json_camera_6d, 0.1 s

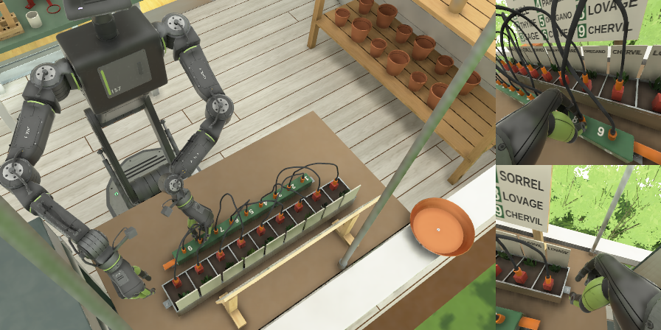R -289 353 1264, 35 35 87, 44 76 -48, 12, tips 15 27 124, 15 66 125, 6 43 74, -10 40 66, -21 39 59. L -159 245 1431, -9 83 56, -98 -16 8, 0, tips 18 -37 124, 16 -58 125, 7 -45 62, -10 -43 56, -22 -42 51. Base. Camera 2206, 3 -53 -85
{"right": {"position": [-0.289, 0.353, 1.264], "rotation": [0.831, -0.546, -0.110, 0.437, 0.761, -0.479], "gripper": 0.012, "thumb": [0.015, 0.027, 0.124], "index": [0.015, 0.066, 0.125], "middle": [0.006, 0.043, 0.074], "ring": [-0.010, 0.040, 0.066], "little": [-0.021, 0.039, 0.059]}, "left": {"position": [-0.159, 0.245, 1.431], "rotation": [-0.159, 0.540, -0.826, -0.983, -0.165, 0.082], "gripper": 0.000, "thumb": [0.018, -0.037, 0.124], "index": [0.016, -0.058, 0.125], "middle": [0.007, -0.045, 0.062], "ring": [-0.010, -0.043, 0.056], "little": [-0.022, -0.042, 0.051]}, "base": [0.000, 0.000, 0.000]}

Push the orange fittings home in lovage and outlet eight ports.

{"right": {"position": [-0.289, 0.354, 1.264], "rotation": [0.831, -0.546, -0.110, 0.437, 0.762, -0.478], "gripper": 0.012, "thumb": [0.015, 0.027, 0.124], "index": [0.015, 0.066, 0.125], "middle": [0.006, 0.043, 0.074], "ring": [-0.010, 0.040, 0.066], "little": [-0.021, 0.039, 0.059]}, "left": {"position": [-0.160, 0.248, 1.435], "rotation": [-0.160, 0.545, -0.823, -0.983, -0.165, 0.082], "gripper": 0.000, "thumb": [0.019, -0.057, 0.115], "index": [0.020, -0.038, 0.116], "middle": [0.007, -0.045, 0.062], "ring": [-0.011, -0.042, 0.056], "little": [-0.022, -0.042, 0.051]}, "base": [0.000, 0.000, 0.000]}
